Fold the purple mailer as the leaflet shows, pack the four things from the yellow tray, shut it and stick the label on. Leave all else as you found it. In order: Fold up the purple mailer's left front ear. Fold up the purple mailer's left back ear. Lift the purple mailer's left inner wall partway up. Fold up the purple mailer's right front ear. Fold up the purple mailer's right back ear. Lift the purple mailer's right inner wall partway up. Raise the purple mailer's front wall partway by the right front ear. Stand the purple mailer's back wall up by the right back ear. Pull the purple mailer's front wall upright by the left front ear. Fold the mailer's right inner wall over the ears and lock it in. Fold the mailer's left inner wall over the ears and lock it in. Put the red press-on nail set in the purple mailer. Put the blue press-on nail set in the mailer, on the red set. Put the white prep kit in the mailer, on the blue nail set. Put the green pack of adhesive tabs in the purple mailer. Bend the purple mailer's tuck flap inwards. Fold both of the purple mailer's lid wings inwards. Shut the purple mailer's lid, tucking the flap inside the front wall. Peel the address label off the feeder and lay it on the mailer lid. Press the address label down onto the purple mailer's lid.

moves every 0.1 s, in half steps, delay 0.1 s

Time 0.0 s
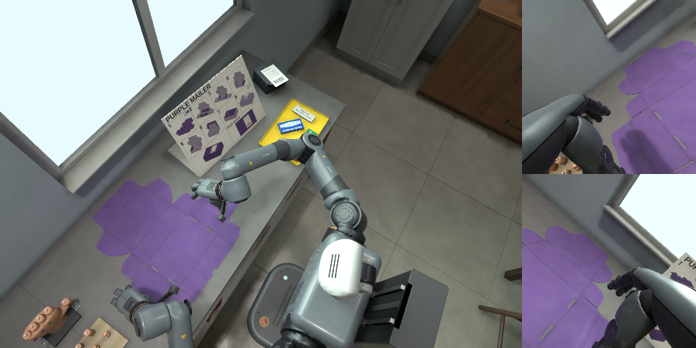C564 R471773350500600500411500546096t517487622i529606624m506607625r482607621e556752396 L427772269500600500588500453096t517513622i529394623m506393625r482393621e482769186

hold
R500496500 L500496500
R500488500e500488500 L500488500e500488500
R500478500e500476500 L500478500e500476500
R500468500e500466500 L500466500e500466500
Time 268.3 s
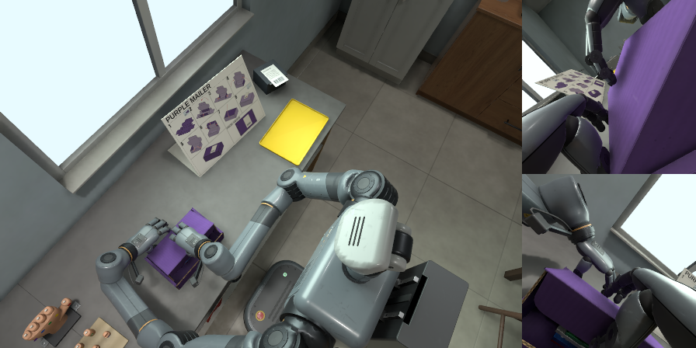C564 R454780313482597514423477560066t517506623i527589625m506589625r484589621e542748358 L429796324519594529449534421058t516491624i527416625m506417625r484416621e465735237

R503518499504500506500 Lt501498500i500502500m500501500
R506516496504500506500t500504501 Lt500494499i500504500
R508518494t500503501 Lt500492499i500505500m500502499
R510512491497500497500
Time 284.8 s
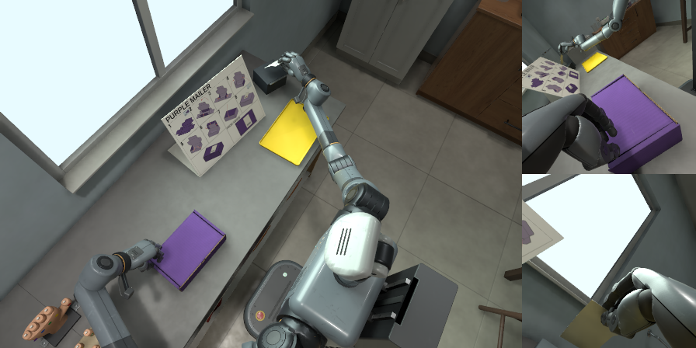C564 R536763506445550567469413539000t517543622i524556624m506557624r487555621e591766382 L431777299507600495440500420010t517466623i525440625m506440624r486439621e459728213

R549492424
R558488410500498500500
R554488409500496500500e582528426
R548490409e573520423
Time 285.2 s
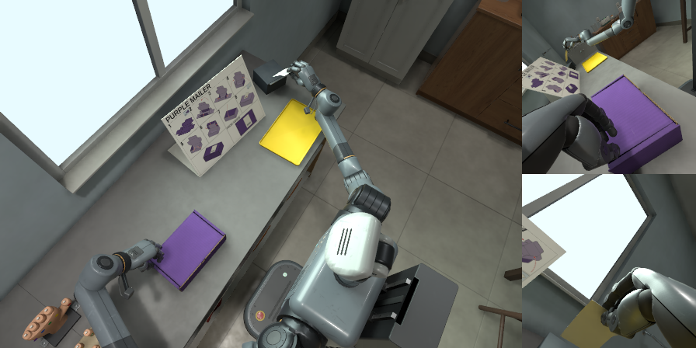C564 R547761488445550566468414539000t517543622i524556624m506557624r487555621e610773368 L431777299507600495440500420010t517466623i525440625m506440624r486439621e459728214

R536494407500496500500e567514421
R517494400e559512421
R497496398502496501500e545510422
R472498402500496500500e529508432
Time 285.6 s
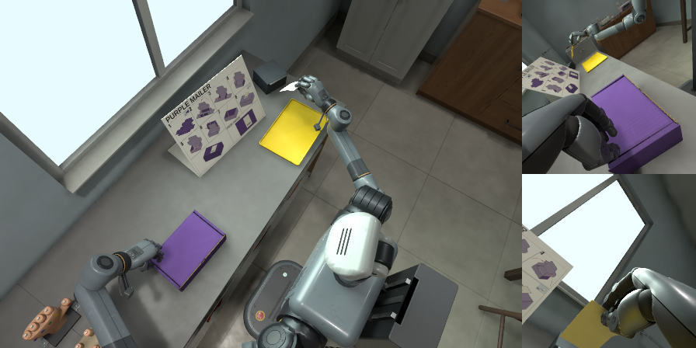C564 R552760467444550566467413538000t517543622i524556624m506557624r487555621e623776351 L431777299507600495440500420010t517466623i525440625m506440624r486439621e459728214

R454502406500496500500e516508440
R447504408500496500500e512506445
R446502410500496500500
R446500410499496502500
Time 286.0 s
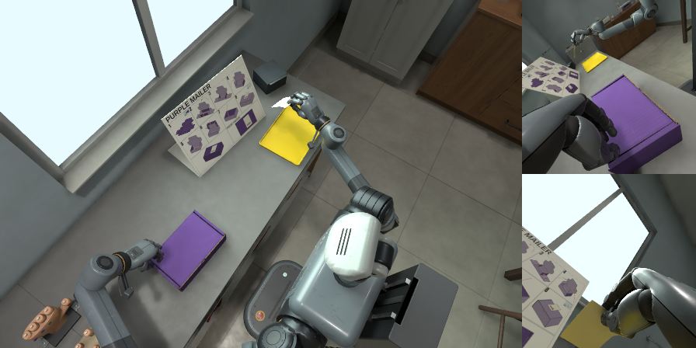C564 R541760446442550564466413537000t517543622i524556624m506557624r487555621e626777338 L431777299507600495440500420010t517466623i525440625m506440624r486439621e459727213

R446502410499494502500
R445502412
R445502412500496500500
R444502409501496498500
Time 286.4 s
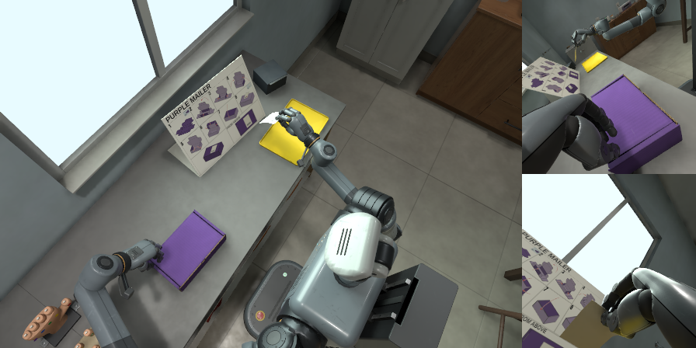C564 R530760427440550563466413536000t517543622i524556624m506557624r487555621e626778328 L431777299507600495440500420010t517466623i525440625m506440624r486439621e459727213

R446502410501496498500e501498466
R446502410500496500500e498498468
R446502410e497498472
R445502412498496499500e506494489
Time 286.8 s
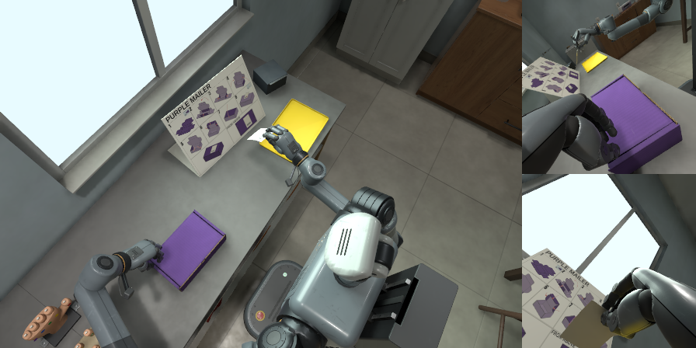C564 R518760407439550562465413535000t517543622i524556624m506557624r487555621e626778320 L431777299507600495440500420010t517466623i525440625m506440624r486439621e459727213

R445502412498494499500t500504499i500495498m500497498r500499500e513494511
R446504410e503500503
R446504410500496500500e489506494
R446500410e484508503
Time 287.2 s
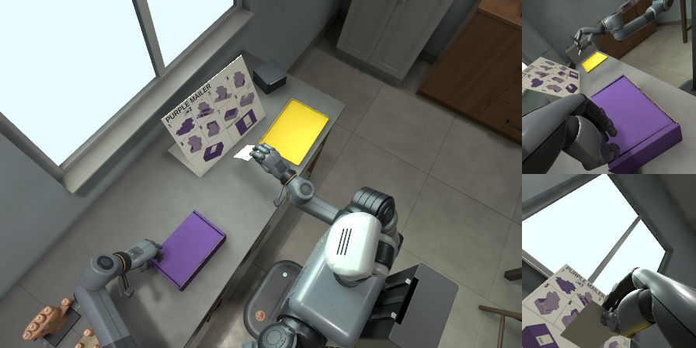C564 R506761387438550560464413535000t516543622i524555624m506557623r487554621e626778320 L431777299507600495440500420010t517466623i525440625m506440624r486439621e459727214

R446500410500496500500e479512506
R445502412500494500500e474516514
R445502412e466518514
R446502410500496500500e459520520
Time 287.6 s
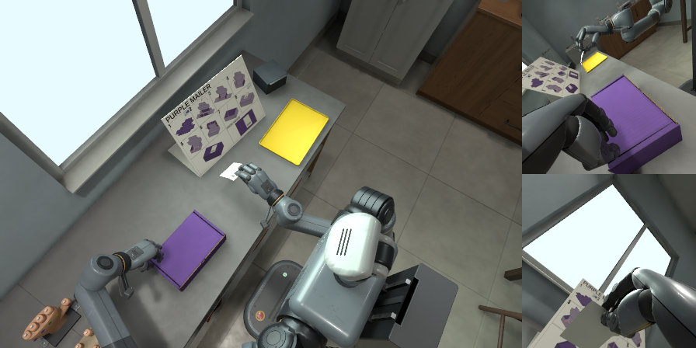C564 R494761367436550559463413534000t516543622i524555624m506557623r487554621e620781322 L431777299507600495440500420010t517466623i525440625m506440624r486439621e459727213

R446502410500496500500e450522534
R445502412e442522533
R445502412498496499500e432520532
R445500412e422518537
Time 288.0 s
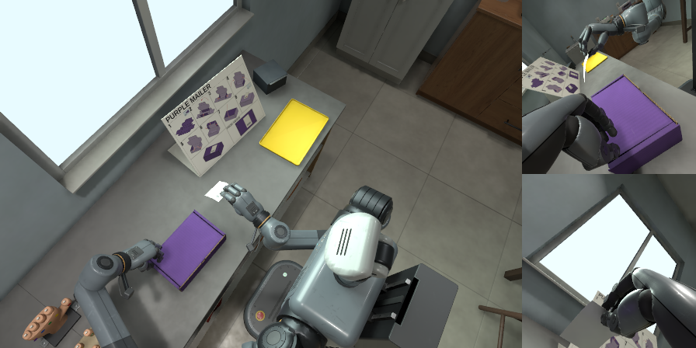C564 R483761348435550557463413533000t516543622i524555624m506557623r487554621e607786329 L431777299507600495440500420010t517466623i525440625m506440624r486439621e459727213

R445502412501496498500e413514538
R445508412501496498500e411508525
R445514414e420504492
R444522416
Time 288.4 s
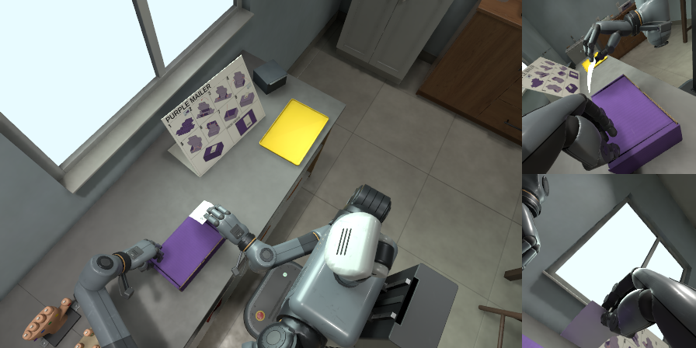C564 R471763328434550556462413532000t516543622i524555624m506557623r487554621e588788332 L431777299507600495440500420010t517466623i525440625m506440624r486439621e459727213

R446528423500498500500
R457526441
R470518463e463496492
R487508483e478498503
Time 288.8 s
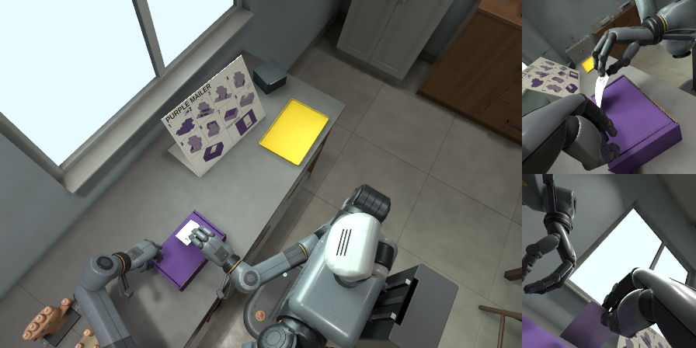C564 R461768315434550556462413532000t516543622i524555624m506557623r487554621e577787326 L431777299507600495440500420010t517466623i525440625m506440624r486439621e459727213

hold
R500500500
hold
R499502502500498500500
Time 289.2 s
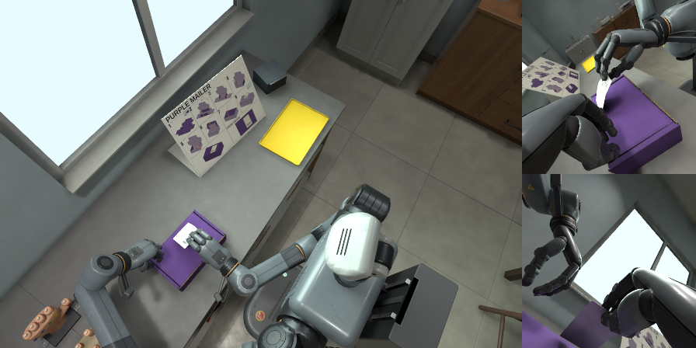C564 R461768314434550556462413532000t516543622i524555624m506557623r487554621e576787327 L431777299507600495440500420010t517466623i525440625m506440624r486439621e459728213

R495506502498492499500
R493512502497488501500
R503518497499492502500
R512522489500496500500
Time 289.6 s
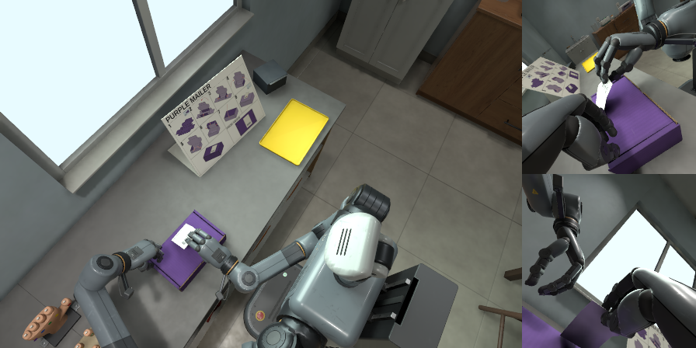C564 R460771314430550551460413530000t516543622i524555624m506557623r487554621e577787329 L431777299507600495440500420010t517466623i525440625m506440624r486439621e459728213

R518526485
R520530486
R517532489
R513532492
